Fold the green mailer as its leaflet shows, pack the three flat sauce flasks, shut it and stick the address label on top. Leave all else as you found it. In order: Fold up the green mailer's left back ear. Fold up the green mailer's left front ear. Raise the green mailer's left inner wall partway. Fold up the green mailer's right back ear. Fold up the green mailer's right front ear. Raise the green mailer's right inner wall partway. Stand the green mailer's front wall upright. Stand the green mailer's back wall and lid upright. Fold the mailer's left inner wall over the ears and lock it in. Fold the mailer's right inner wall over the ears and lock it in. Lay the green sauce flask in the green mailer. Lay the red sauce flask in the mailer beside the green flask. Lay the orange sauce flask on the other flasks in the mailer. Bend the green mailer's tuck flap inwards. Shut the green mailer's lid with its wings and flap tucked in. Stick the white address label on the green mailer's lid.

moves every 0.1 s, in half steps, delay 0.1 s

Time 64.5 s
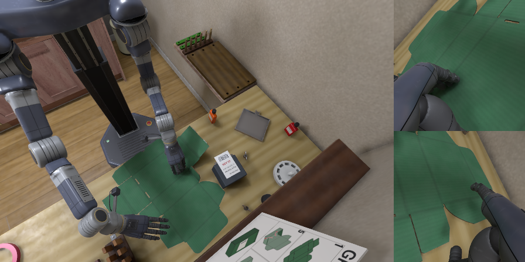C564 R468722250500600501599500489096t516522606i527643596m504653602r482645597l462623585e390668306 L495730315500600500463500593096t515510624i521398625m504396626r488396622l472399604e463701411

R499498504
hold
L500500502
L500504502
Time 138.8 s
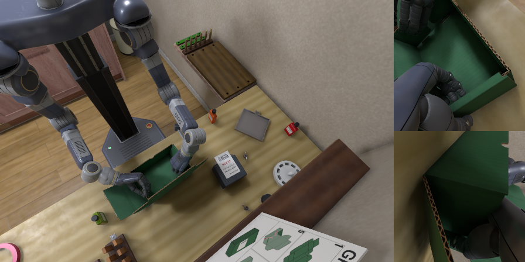C564 R467723277555547431578500563000t514540625i521552625m505552625r488552621l472550610e372701353 L506728314522597508576478561028t515473624i521431625m503431626r488432622l473429610e489692390

R500512502516502512500t509544473i498478488r500497499 L501500502t501492498i500505499m501504499r500504500l500505500
R498510501518502513500r500498499 L501500502t503476491i500515496m501509497r500504499
R498512501519502515500 L501500502t505462482i499523492m501513495r500507498
R500512502519502515500 L501500502t505460479i499524491m500513495r501508497
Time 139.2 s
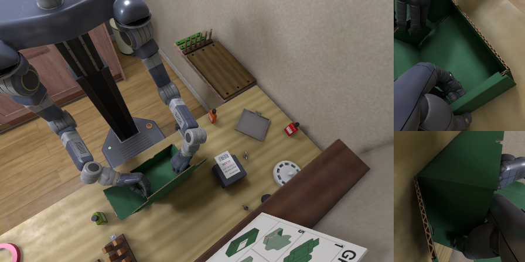C564 R467723278551557435579500562000t514540625i521552625m507552624r487552620l472550610e371701348 L507728315522597508576478561021t515469624i521434625m504433625r488435622l473435610e489692390

R497516503514500510500 L500498500t505462480i499521492m500511496l500502500
R497518505r500500501 L498496500t504472485i499519493m500509497r501506498l500503500
R497518505 Lt504471485l500503500
L500498500t504471484i499520492m501510497l500503500
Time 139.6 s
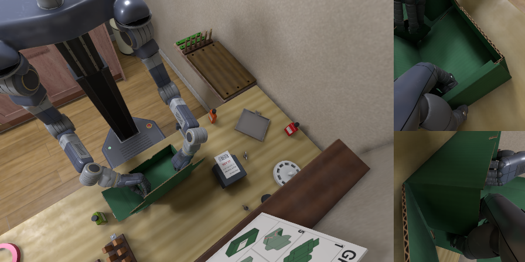C564 R467724278548562438579500561000t514540625i521552625m507551624r487552620l472550610e371701346 L508728316521597508576478561005t516459621i521440624m504439623r488440620l473437610e489692391

Rr501498499 Lt504469483i499521491m501511496l500503500
L502498500
L503498503
hold
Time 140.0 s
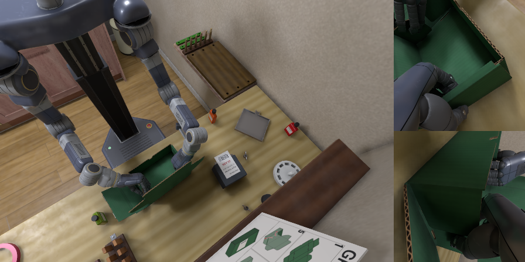C564 R467724278548562438579500561000t514540625i521552625m507551624r488552620l472550610e371701346 L508728315521597508576478561004t515459621i519440624m505439624r488440621l473440610e489692391

L503500503i501522490m500512495r500506498l500501500
L503500503
L505498505
hold
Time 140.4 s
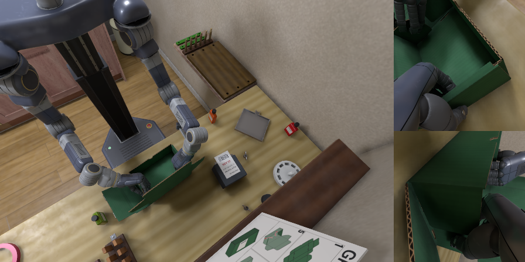C564 R467724278548562438579500561000t514541625i521552625m507552624r488552620l472550610e371701346 L508728316521597508577478561004t514459621i516440624m504440624r488440621l473441610e489692391

L505500503
L505500503
hold
L505498505
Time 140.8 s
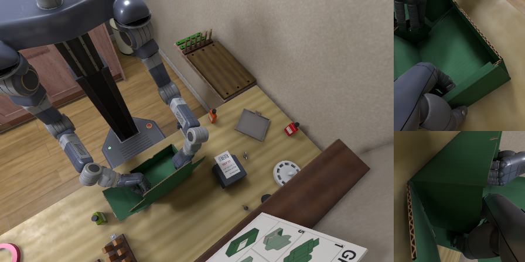C564 R467724278548562438579500562000t514541625i521552625m508552624r488552620l472550610e371701346 L508728316521597508577478561004t514459621i517440624m504440624r488440621l473441610e489692391

hold
hold
Lt505470483i503523490r501507497
hold
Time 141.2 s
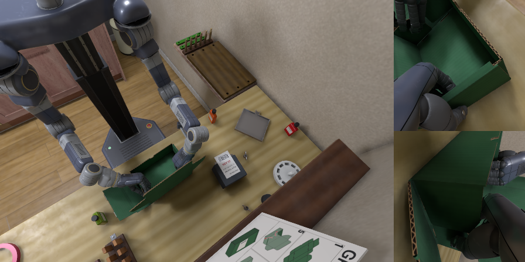C564 R467724278548562438579500562000t514541625i521552625m508552624r488552620l472550610e371701346 L509727316521597508577478561004t514459621i518440624m504440624r488440621l473441610e489692391

Rt511544473m497487495 Lt504472486i502520492m501511496
L501502504489500493500t502479491i500515495m500509497r500505498
L501504506478502488500t501485494i500512496m500507497r500504498
Rm497486493 L498504508472502487500t500488496i500510497m500506498r500504499
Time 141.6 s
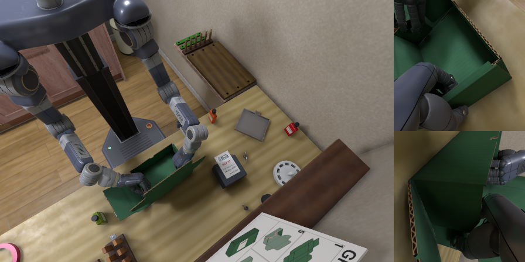C564 R467724278548562438579500562000t514540625i521552625m508552624r488552620l472550610e371701346 L509728316525597500576480562005t515460622i522440625m504440625r488440621l473441610e486694394

L498504508472502487500t500490497i499508497m500505498
Rm498488495 L499504506472502487500t500492497r500503499
Rm502494499r500497499 L499504506470502487500t500493498r500504499
Rm503496500 L499504506470504489500m500506498l500502500
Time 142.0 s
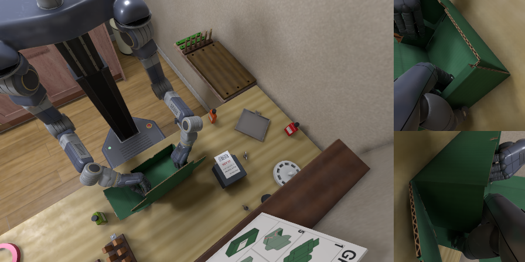C564 R467724278548562439578500562000t512541624i521552625m501552624r488553620l472550610e371701346 L509728317533592479576487564006t514461623i521441624m504440625r487441621l473441610e477699403

L499506506472504489500i500507498
Ri498477487m502491497 L499506506472502487500t501492498m500504499
Rt512542474m501490496 L501508506472502487500i500506499m501504498
L501512504480502489500
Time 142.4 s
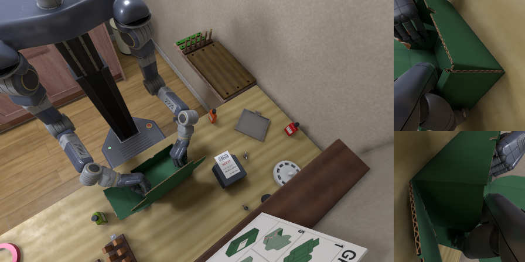C564 R467724278548562439579500562000t513541624i521553625m504553625r487553621l472550610e371700346 L508729317540582460577494564006t514462623i522442624m503441625r487441621l472442610e466701410

L501516502489500493500i499505499l500502499
L501520502495498497500t502492497
L501524502
L504524501t504492498l502501500
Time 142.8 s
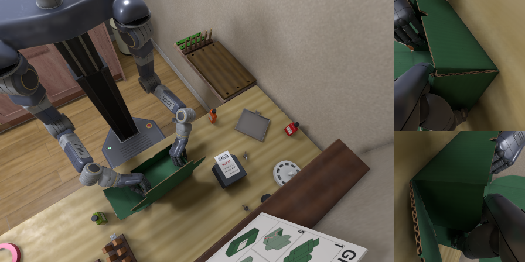C564 R467724278548562438579500562000t513541624i521553625m504553625r487553621l472550610e371700345 L508730317543578455576495565005t513462623i521442624m504441625r487442621l471443609e462701412

L503526503t504488496m500503499r501501500l501501500
hold
hold
L504518501
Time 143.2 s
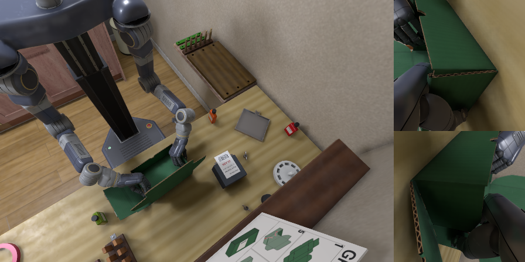C564 R467724278548562438579500562000t513541624i521553625m504553625r487553621l472550610e371700345 L508730317544578455576495565005t512462623i521442624m504441625r488441621l471443610e462701412

L502512500
L502512500
hold
L501512502
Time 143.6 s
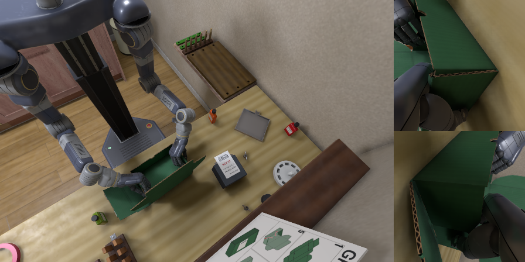C564 R467724278548562439579500562000t513541624i521553625m504553625r487553621l472550610e371701345 L508730317543578455576495565005t513462623i521442625m504441625r488441621l471442610e463701412

hold
Rt510534483i498483491m500492497
R500508498t503512496i499494498m500497499r500499500
R502502499t500499500i500501500m500501500r500501500l500501500
Rt500498500i500502500m500502500r500502500l500503500
R501502496t500498499i500503499m500504500r500504500l500504500
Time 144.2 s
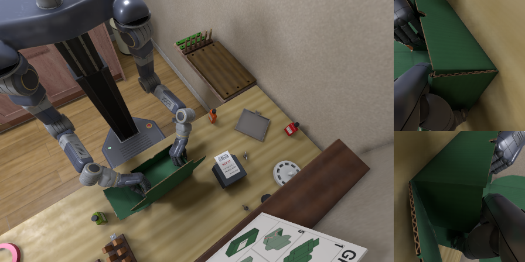C564 R467724278548563439579500562000t513539625i521554625m503554625r487554621l472550609e371700344 L508730317543578455576495565005t513462623i521442625m504441625r488441621l471442610e462701412

Rt500497499i500504500m500504500r500505500l500505500
R500500502t502488499i500513500m501512500r500512501l500515500
R496496509505500503500t502486500i500514501m501513501r500514501l500517500
R487492518510500509500i500510500r500510501
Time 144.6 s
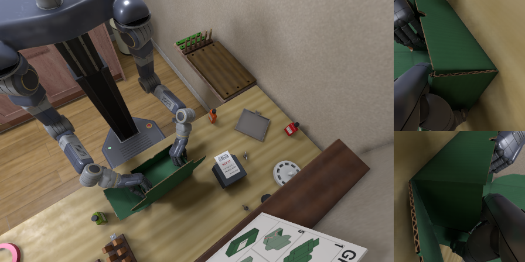C564 R467724278547565440579500562015t514532624i522563625m504562625r487563621l472561610e371700344 L508730317543578455576495565005t513462623i521442625m504441625r488441621l471442610e462701412

R481488526516502512500l500507500
R477486534519502515500
R487486538519500515500
R499486537517500514500i499500500
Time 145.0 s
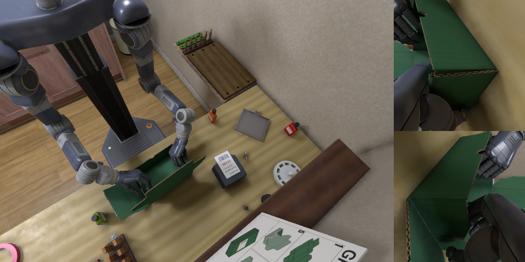C564 R462722284540576448579500561030t515524624i522569625m504569626r487570622l472571610e371700344 L508730317543578455576495565005t513462623i521442625m504441625r488441621l471442610e462701412

R507476531517500514500t500501500
R507458522521502515500
R488436507527506517500
R463422493534512514500e500478418
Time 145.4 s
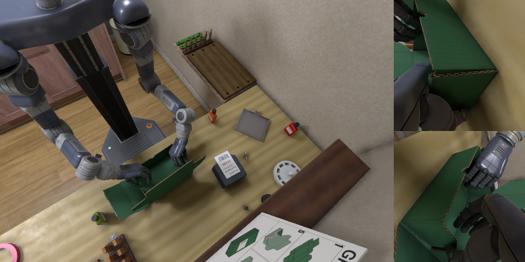C564 R463715291531586460580500560030t515524624i521569625m504569626r487570622l472571610e372698332 L508730317543578455576495565005t513462623i521442625m504441625r488441621l471442610e462701412

R435428478539524509500
R415442469540534504500
R408450465541538502500
R408454463539540501500 Lt503489497
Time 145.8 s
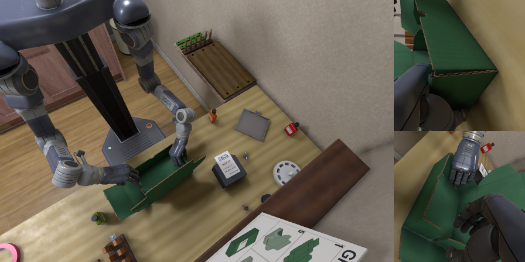C564 R447701286520596481590489542030t515524624i521569625m504569626r487570622l472571610e369696325 L508730317543578455576495565005t513462623i521442625m504441625r488441621l471442610e462701412

R411464462535536500500
R411480458531530501500
R417508453520518501500
R427536451508508502500
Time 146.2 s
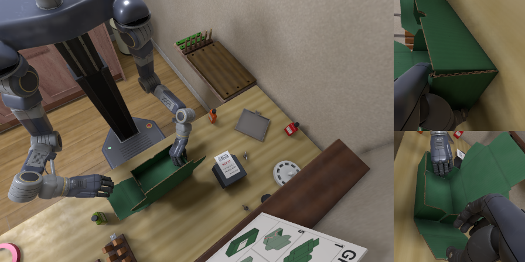C564 R427695278518598501597482515030t515524624i521569625m504569626r487570622l472571610e366695323 L508730317543578455576495565005t513462623i521442625m504441625r488441621l471442610e462701412

R451562463
R474574481
R493566496
R501548502
